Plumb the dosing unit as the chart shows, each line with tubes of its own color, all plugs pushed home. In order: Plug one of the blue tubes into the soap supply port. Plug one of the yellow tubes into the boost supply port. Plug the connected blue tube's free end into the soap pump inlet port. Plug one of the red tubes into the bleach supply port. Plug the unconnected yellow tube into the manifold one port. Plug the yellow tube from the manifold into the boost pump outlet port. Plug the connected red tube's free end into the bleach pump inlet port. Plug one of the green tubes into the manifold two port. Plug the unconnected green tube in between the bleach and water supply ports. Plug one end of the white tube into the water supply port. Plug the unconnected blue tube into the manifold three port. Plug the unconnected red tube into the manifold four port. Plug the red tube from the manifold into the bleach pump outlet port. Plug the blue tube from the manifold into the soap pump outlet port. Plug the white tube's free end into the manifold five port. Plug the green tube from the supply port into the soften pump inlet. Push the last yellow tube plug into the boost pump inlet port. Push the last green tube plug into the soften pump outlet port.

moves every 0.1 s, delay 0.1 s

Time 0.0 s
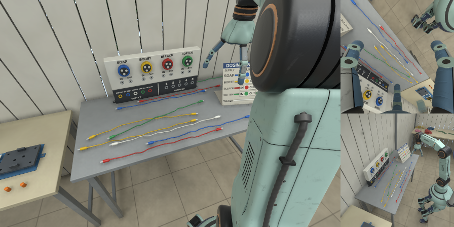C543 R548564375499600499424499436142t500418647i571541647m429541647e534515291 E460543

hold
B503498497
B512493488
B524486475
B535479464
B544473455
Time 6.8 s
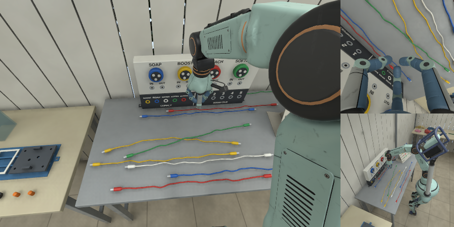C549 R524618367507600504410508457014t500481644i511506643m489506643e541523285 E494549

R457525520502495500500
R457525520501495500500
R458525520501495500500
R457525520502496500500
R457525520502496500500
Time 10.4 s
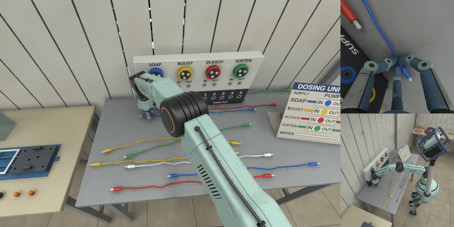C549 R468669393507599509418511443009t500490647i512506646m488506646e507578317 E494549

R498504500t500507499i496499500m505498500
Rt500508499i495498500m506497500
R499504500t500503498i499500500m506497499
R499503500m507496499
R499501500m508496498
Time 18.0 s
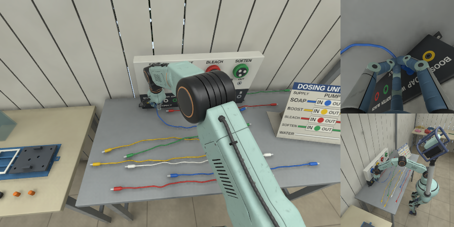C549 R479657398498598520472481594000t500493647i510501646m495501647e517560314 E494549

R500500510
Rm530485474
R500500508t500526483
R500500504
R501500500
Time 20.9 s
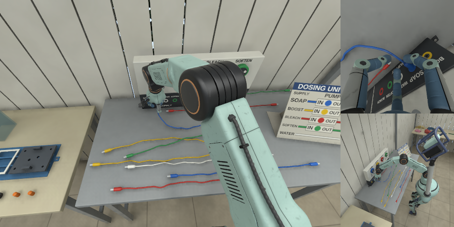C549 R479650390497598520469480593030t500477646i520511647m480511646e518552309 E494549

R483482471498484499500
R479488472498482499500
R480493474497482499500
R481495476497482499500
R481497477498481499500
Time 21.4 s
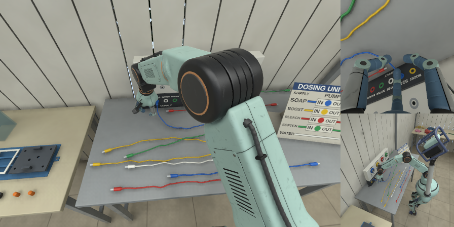C549 R469642375493599515441483579030t500477646i520511647m480511646e517542300 E494549

R481498478498481499500
R482499478498482498500
R483499479498482498500
R483500480498482499500
R483500480498482499500
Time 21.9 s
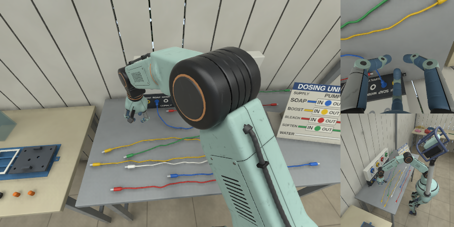C549 R460641363491599509417487554030t500477646i520511647m480511646e514539296 E494549

R483500480498482498500
R483500479499481498500
R482500479499481498500
R483500480499482498500
R483501480499482498500
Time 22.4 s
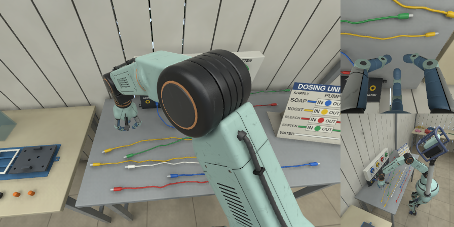C549 R450641351492600504403491522030t500477646i520511647m480511646e510539293 E494549

R482501479499482498500
R481501478499482498500
R481502478499482498500
R481503477500481498500
R480505477500482498500
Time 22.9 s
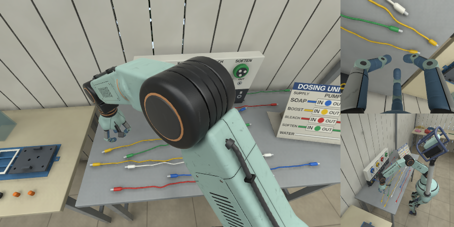C549 R441642339495600501401495487030t500477646i520511647m480511646e504540289 E494549

R479507475500482498500
R478511474500482498500
R478516472500482498500
R479521473500484498500
R481524477500487499500
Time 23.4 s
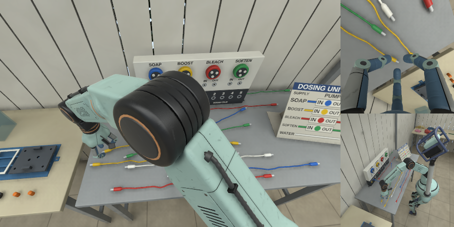C549 R430647326499600500410499457030t500477646i520511647m480511646e496543285 E494549

R485524483500492500500
R492521490500497500500
R497515495
R499506499
hold
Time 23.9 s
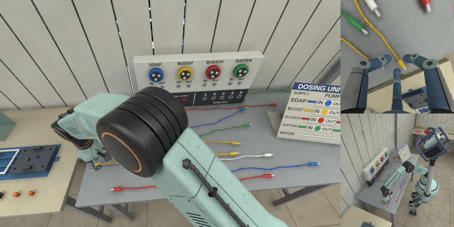C549 R424658318500600500416500446030t500477646i520511647m480511646e489549283 E494549

hold
R499508504500499500500t500497500i502502500m498502500
R499515507500498500500
R499518507500497500500m498501500
R499517505t500499500
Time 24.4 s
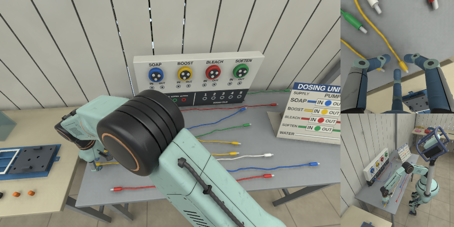C549 R424662320500600500417500444034t500475646i521513647m479513646e488551285 E494549

R500514503501499501500
R501511501
R501506500
hold
hold
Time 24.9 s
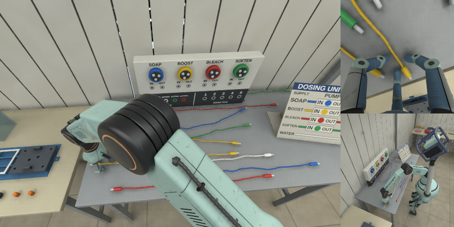C549 R424668321499600501418500443036t500474646i522513647m478513647e486555286 E494549

R500501500t500505500i496497500m504498500
R500502500
R500502500t500505500m504498500
R500503500t500505500i496498500m504498500
Rt500505500i496498500m504498500
R499503500t500505500m504497500
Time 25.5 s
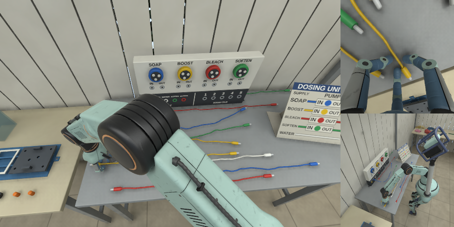C549 R424669321499600500418500443023t500481646i517510646m483510647e486555286 E494549

R498503500t500504500i497498500m504497500
Rt500504500i497498500m504497500
R499503500t500504500i497498500m504498500
R499503499t500504500i497498500m504498500
R498503499t500504500i497498500m504498500
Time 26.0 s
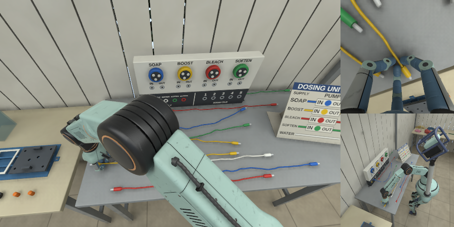C549 R423669321499600501418500443011t500488646i513507646m488507646e486556286 E494549

Rt500504500i496498500m504498500
R498503500t500505500i500501500m505498500
Rt500505500m505498500
R499501500t500506500m506497500
R499499499t500506500m506497500
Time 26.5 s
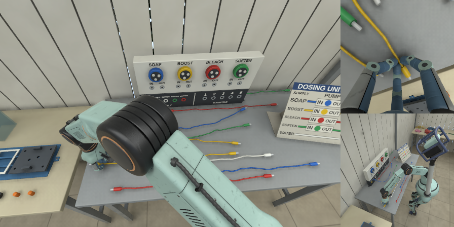C549 R423668321499600501418500443005t500493647i513508647m493504647e486556286 E494549

R500495499t500507499m506497499
R500490500t500505497i495497498m506497496
R500485500t500511493i488492494m513491491
R500484500t500516490i483489490m519487486
R500490500t500516491i482489490m520487486
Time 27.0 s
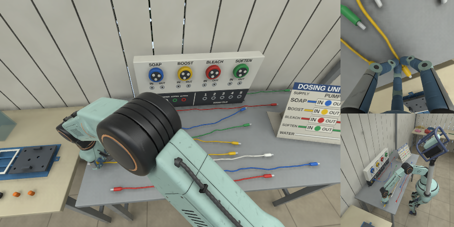C549 R423663321499600501418500443001t500496647i512508646m495504648e487553285 E494549

hold
hold
hold
R501490501t500518489i481488487m522486483
R503479503t500520488i479487486m524485481
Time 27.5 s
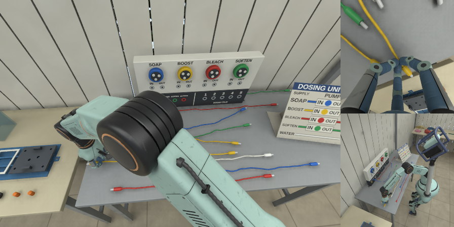C549 R423661321500600500418500443000t500495647i511507646m495504648e488552285 E494549

R509471509499505500500m525485481
R514468516499512500500
R517471519500516501500
R519476520500517501500
R519481521500518501500
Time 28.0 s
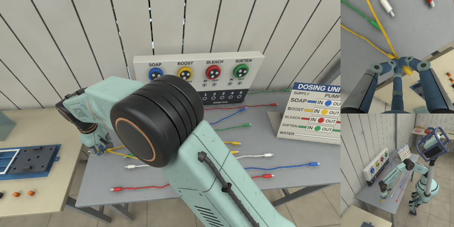C549 R429646328498600500409499459000t500496647i510507646m495504648e494545285 E494549

R519485521500518501500
R519489520500517501500
R518493520500518500500
R518495520500518500500
R518496520500518501500
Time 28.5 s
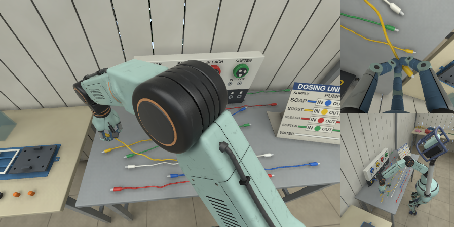C549 R438640338497600501401497488000t500496647i510507646m495504648e502541288 E494549

R517498519500518501500
R518499519501518501500
R517500519501518501500
R517500519501518501500
R517501518501518501500
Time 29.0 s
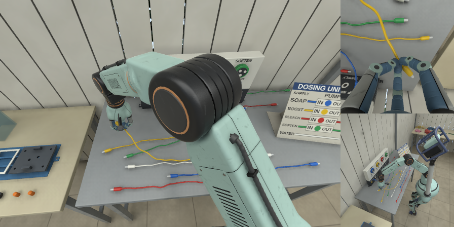C549 R448639350496600503403495525000t500496647i510506646m495505648e507540292 E494549

R517501519501518501500
R517502519501518501500
R518503519501518501500i479488486
R518504519501518500500
R518506520501518500500
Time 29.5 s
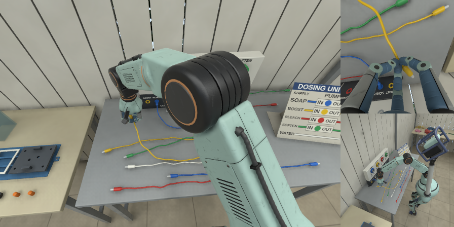C549 R458640361496600506418493556000t500496647i511506646m495505648e511541295 E494549

R518509522501518501500
R517512523501518501500
R515515526501518500500
R512519528502517500500
R507521529502514500500
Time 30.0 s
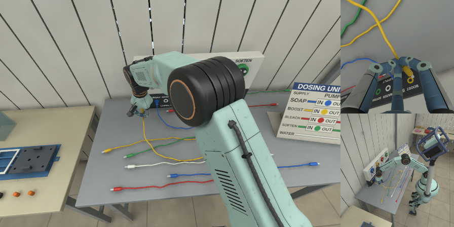C549 R466646374498600509442492581000t500496647i511506646m495505648e513546302 E494549

R503520527501510500500
R500517522501505500500
R499514517
R499507509
hold
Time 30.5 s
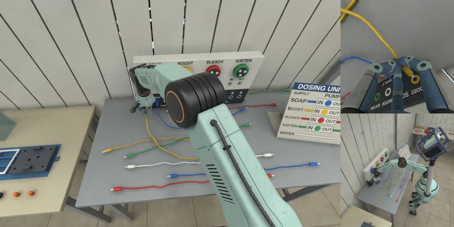C549 R467656386499599510452491587000t500496647i511506646m495505648e511559310 E494549

R500500500
R500500500500500501500
R500500500
hold
hold
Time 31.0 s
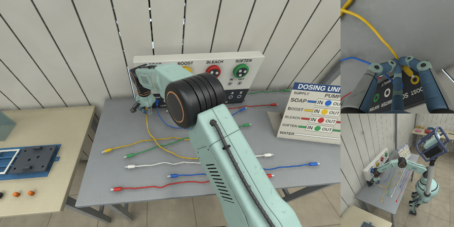C549 R467656386498599510452490587000t500496647i511506646m495505648e511560311 E494549

R501499504499501499500
R502499508497501499500
R501500509
R500501507498500500500
R500501505
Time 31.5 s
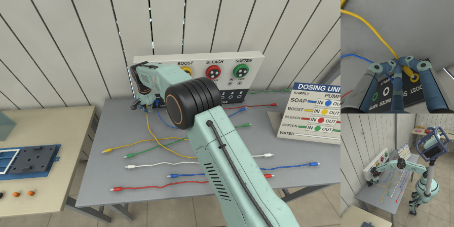C549 R468655389499600507453493588000t500496647i511506646m495505648e511564313 E494549

R500502504
R501502504
R501502504501501500500
R500501503503504500500
R498500501505507501500
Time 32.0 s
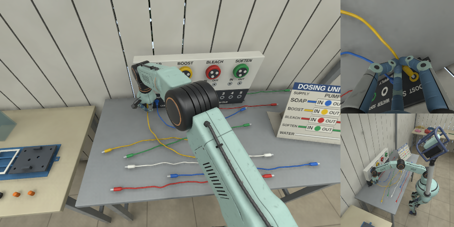C549 R468656391499600508454493589000t500496647i511506646m495505648e510568315 E494549

R498499499506509502500
R499499500506509502500
R499499500506509502500
R498499501506509502500
R499499502
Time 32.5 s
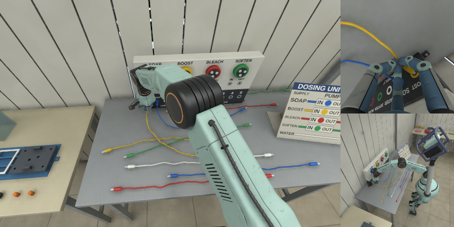C549 R467656391498598518470482594000t500496647i510506646m495505648e511562312 E494549

R500499504
R500499506
R500500507
R500500505
hold
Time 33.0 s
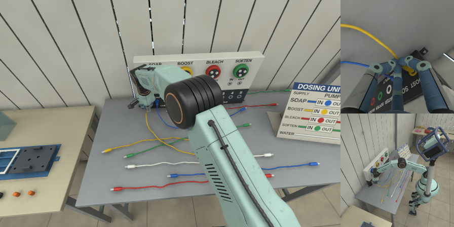C549 R467656393498598520472480594000t500496647i510505646m495504648e511562312 E494549

hold
R500500505t500522486i476487483m528483477
R500500507t500525483i474486479m531481473
R500500509i473486479m531481472
R500499511i473486479
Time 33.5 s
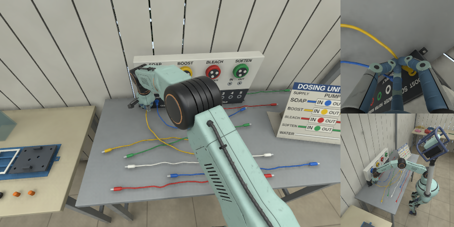C549 R467656394498598520472481594000t500495648i510504646m495503648e510563313 E494549

R500499512t500526482
R500500513
R500501511
R500500511
hold
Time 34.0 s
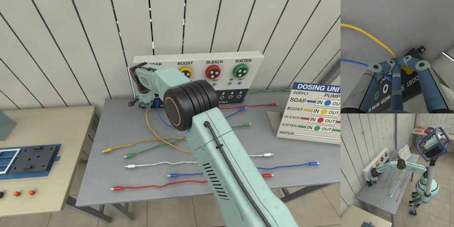C549 R466656397498598519472481594000t500494648i510502645m494501648e510567315 E494549

hold
R501500505
R501500500
R502501497
R502500495
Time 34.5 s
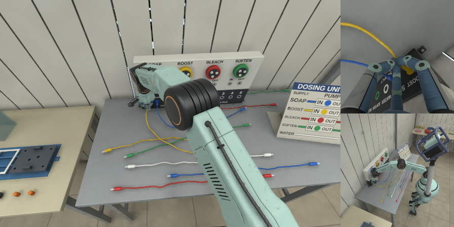C549 R466656396498598520472481594000t500494648i510502645m495501648e510566314 E494549

R501500496
hold
hold
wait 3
R500501499
hold
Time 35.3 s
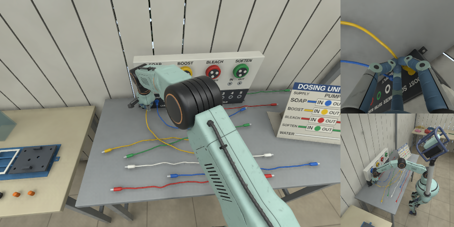C549 R467656394498598520472480594000t500495647i510504646m495503648e510563312 E494549

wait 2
Rt500522485i476488482m528484476
Rt500506493i489495492m512493489
Rt500487499i504504499m493504497
Rt500485500i510507501m486508499
Rt500481501i510508501m484509500
